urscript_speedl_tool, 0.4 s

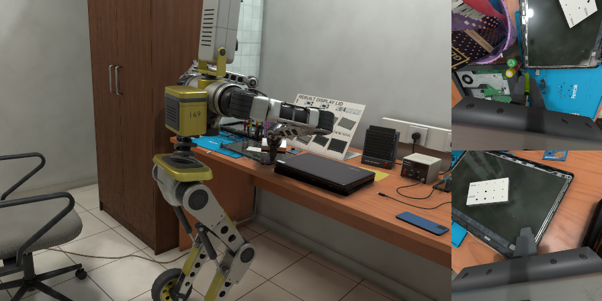R 245 548 1726, 7 78 63, 99 2 -14, 0. L 157 440 2052, 5 100 4, -89 6 -45, 10. Base. Camera 1320, 1 29 96, 100 -4 0

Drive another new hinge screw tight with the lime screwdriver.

speedl(in_tool([0.000, 0.000, 0.000, 0.00, 0.00, 0.00]), a=5) # right
rq_move(255) # right
speedl(in_tool([-0.002, -0.001, 0.001, 0.00, 0.00, -2.17]), a=5) # left
rq_move(255) # left
set_base([0.000, 0.000, 0.000])
